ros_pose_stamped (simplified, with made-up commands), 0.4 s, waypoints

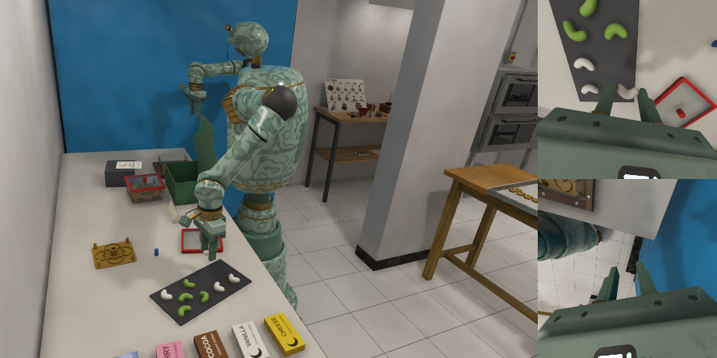R 421 -340 220, 1 0 -100, 88 -48 1, 31. L 45 583 69, -1 1 -100, 70 -71 -2, 38. Base. Camera -213 1455 715, 11 -91 -40, -98 -16 10
right_pose: {position: {x: 0.4208, y: -0.3400, z: 0.2198}, orientation: {x: 0.860, y: 0.510, z: 0.004, w: 0.001}}
right_gripper: {position: 0.0311}
left_pose: {position: {x: 0.0447, y: 0.5831, z: 0.0687}, orientation: {x: -0.925, y: -0.380, z: 0.003, w: 0.008}}
left_gripper: {position: 0.0381}
base: {forward: 0.0000, left: 0.0000, turn_left: 0.000}

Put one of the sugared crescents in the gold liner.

right_pose: {position: {x: 0.4216, y: -0.3393, z: 0.2196}, orientation: {x: 0.860, y: 0.510, z: 0.004, w: 0.000}}
left_pose: {position: {x: 0.1813, y: 0.5235, z: 0.0862}, orientation: {x: -0.974, y: -0.227, z: 0.004, w: 0.006}}
left_gripper: {position: 0.0370}
base: {forward: 0.0000, left: 0.0002, turn_left: 0.000}
